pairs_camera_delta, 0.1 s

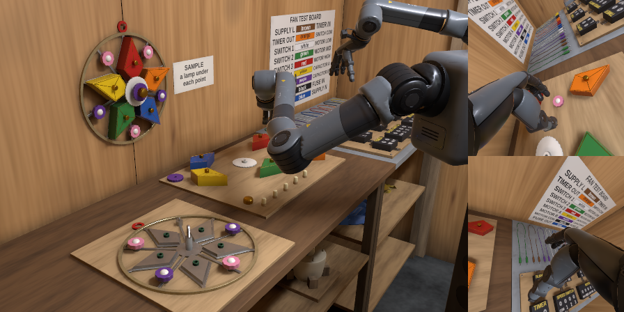R 383 -285 1572, 0 93 36, -30 -35 89, 96, tips 17 -13 122, 29 106 123, 6 107 125, -18 107 121. L 135 -80 1534, 0 94 35, -25 34 -91, 47, tips 17 -15 123, 26 -78 125, 6 -78 124, -13 -40 67. Base. Camera 586, 0 -93 -36

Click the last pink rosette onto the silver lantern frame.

R: position x=+0 y=+0 z=+0 | L: position x=+15 y=+2 z=+39 rotation rx=+0.5 ry=+4.0 rz=+1.5 grip=-1 thumb thumb_x=+0 thumb_y=+0 thumb_z=+0 index index_x=+0 index_y=+0 index_z=+0 middle middle_x=+0 middle_y=+0 middle_z=+0 ring ring_x=+0 ring_y=+0 ring_z=+0
